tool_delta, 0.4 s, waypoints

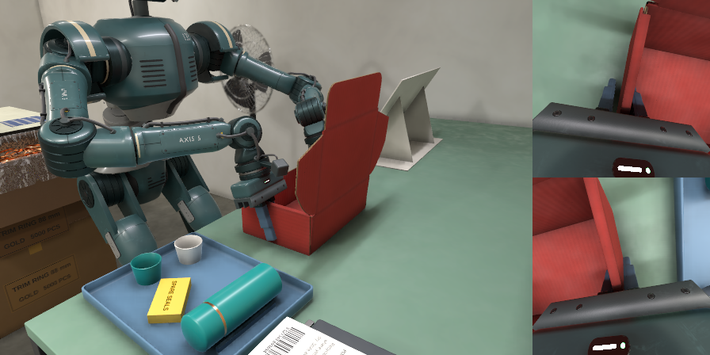R 3 379 689, 26 95 -19, -61 1 -79, 9. L 166 377 885, 32 93 -17, -63 7 -78, 21. Base. Camera 401, -1 35 94, 100 3 0

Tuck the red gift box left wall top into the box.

R498502508500504501491 L492497523502499500499 B500500500
